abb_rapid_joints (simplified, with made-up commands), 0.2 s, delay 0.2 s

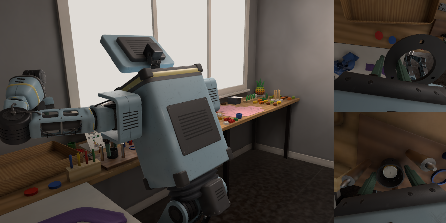R joints 103 3 -94 86 -101 85 -126, 443 63 53, -1 0 -100, 50 -87 -1, 76. L joints 118 80 -66 115 103 -114 31, 378 428 303, 0 -1 -100, -11 -99 1, 33. Torso joints 428. Base. Camera -770 750 584, 71 -67 -22, -69 -72 -4
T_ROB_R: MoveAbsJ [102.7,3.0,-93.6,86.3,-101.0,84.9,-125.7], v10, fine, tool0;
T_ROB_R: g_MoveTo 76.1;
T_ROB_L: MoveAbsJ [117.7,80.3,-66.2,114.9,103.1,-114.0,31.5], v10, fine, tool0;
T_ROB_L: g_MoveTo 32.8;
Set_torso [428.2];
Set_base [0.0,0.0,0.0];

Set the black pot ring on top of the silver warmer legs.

T_ROB_R: MoveAbsJ [106.2,8.7,-90.6,93.4,-97.8,88.3,-122.1], v200, fine, tool0;
T_ROB_L: MoveAbsJ [114.7,73.2,-67.0,117.8,102.0,-110.2,34.6], v300, fine, tool0;
T_ROB_L: g_MoveTo 24.2;
